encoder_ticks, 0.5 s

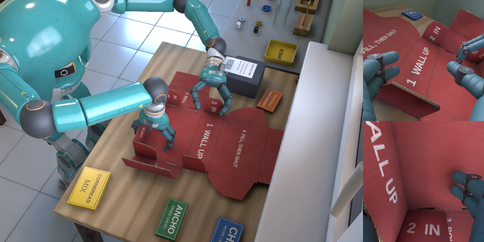R joints 131 50 -88 85 108 -88 47, 551 -79 23, -8 -1 -100, 97 24 -8, 80, tips 0 -49 145, 12 48 146, -12 48 146. L joints 85 70 -49 93 -49 29 -126, 658 92 72, 42 -86 -28, -82 -49 28, 67, tips 0 42 142, 12 -41 143, -12 -42 143. Torso joints 299. Base. Camera 1011 -631 1000, -34 53 -78, 84 54 0
3539,2621,1042,3012,3278,1050,2584,80,0,-49,145,12,48,146,-12,48,146,3018,2843,1490,3111,1486,2375,614,67,0,42,142,12,-41,143,-12,-42,143,299,0,0,2048

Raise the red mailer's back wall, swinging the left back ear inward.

3519,2602,1032,2980,3288,1042,2563,85,0,-48,146,12,54,147,-12,55,147,2886,2841,1634,3205,1551,2357,488,66,0,42,142,12,-41,142,-12,-39,142,298,0,0,2048
